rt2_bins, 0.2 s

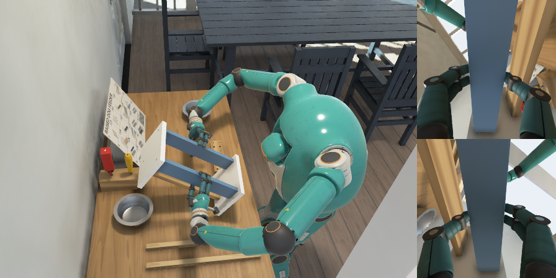R 447 -89 237, 8 100 0, -55 4 83, 53, tips 0 -35 145, 12 35 146, -12 35 146. L 459 81 238, -6 -100 1, 55 -4 -84, 53, tips 0 37 145, 12 -34 147, -12 -33 146. Base. Camera 566 958 1283, -11 -72 -68, -99 12 4

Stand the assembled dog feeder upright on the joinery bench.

0 123 126 111 131 173 133 178 128 128 128 128 128 128 128 128 128 119 126 110 130 173 132 177 128 128 128 128 128 128 128 128 128 128 128 128
